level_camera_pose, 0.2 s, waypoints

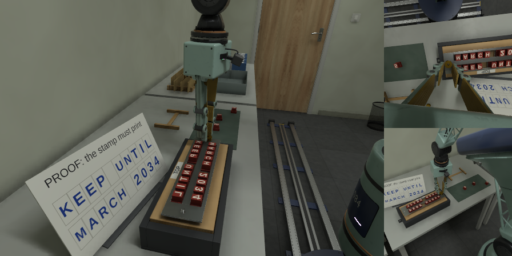R 43 303 615, 0 100 0, -45 0 -90, 28. Base. Camera 413, 1 43 90, 100 -3 0
R511576404500600500455500410028 B500500500

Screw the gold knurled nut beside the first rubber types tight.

R511576403500600500463500407020
